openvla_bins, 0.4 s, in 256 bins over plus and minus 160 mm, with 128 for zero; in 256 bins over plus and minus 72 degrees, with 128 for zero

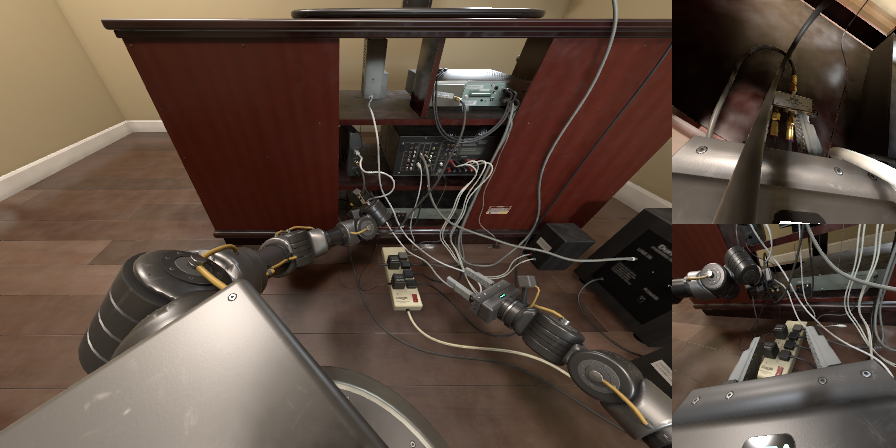R 344 147 620, -43 -39 81, 90 -29 33, 60. L 89 -46 946, -21 -5 98, 93 -31 19, 33. Head 45 41. Camera 616, 0 -75 -66

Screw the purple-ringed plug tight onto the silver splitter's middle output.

128 128 128 128 128 128 138 130 133 134 123 120 136 75 128 128
